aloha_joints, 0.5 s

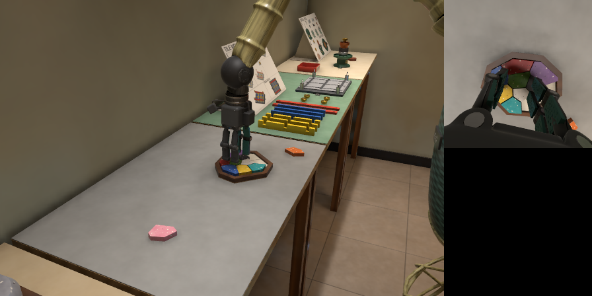R joints 135 15 17 116 -49 -31 59, 659 -177 55, 0 0 -100, -23 -97 0, 50. Torso joints 623. Camera 356 755 517, 32 -85 -42, -94 -34 -1
[2.363, 0.268, 0.296, 2.025, -0.851, -0.544, 1.032, 0.44, 0.623]

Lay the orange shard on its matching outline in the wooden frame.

[2.478, 0.414, 0.221, 2.176, -0.987, -0.556, 0.825, 0.60, 0.622]
